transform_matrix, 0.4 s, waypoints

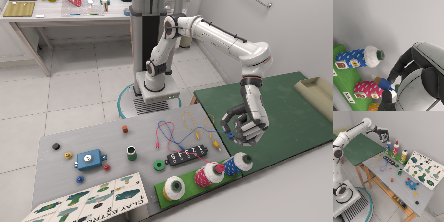R 741 48 228, 17 -58 -79, 98 16 10, 8, tips 25 45 155, 25 84 157, 9 64 89, -14 61 79, -31 59 72. Base. Camera 860 -307 698, -50 30 -81, 34 93 13
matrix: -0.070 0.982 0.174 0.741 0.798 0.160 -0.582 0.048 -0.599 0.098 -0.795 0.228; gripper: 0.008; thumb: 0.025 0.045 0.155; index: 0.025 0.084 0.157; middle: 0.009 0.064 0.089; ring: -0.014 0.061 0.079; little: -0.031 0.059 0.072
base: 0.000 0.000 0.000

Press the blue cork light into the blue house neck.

matrix: -0.251 0.934 0.254 0.771 0.615 0.357 -0.704 0.062 -0.748 -0.020 -0.664 0.251; gripper: 0.000; thumb: 0.026 0.054 0.151; index: 0.027 0.074 0.152; middle: 0.009 0.064 0.090; ring: -0.015 0.061 0.080
